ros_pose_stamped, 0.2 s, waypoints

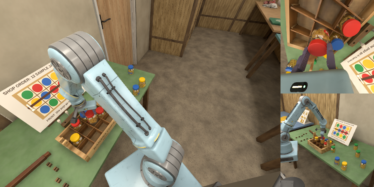R 504 178 142, 0 1 -100, 38 93 1, 47. Base. Camera 5 140 752, 55 -38 -75, -57 -82 0
pose: {position: {x: 0.5038, y: 0.1779, z: 0.1420}, orientation: {x: -0.192, y: -0.981, z: -0.005, w: 0.001}}
gripper: {position: 0.0466}
base: {forward: 0.0000, left: 0.0000, turn_left: 0.000}

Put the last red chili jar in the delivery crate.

pose: {position: {x: 0.5038, y: 0.1779, z: 0.1250}, orientation: {x: -0.193, y: -0.981, z: -0.005, w: 0.001}}
gripper: {position: 0.0383}
base: {forward: 0.0000, left: 0.0001, turn_left: 0.000}
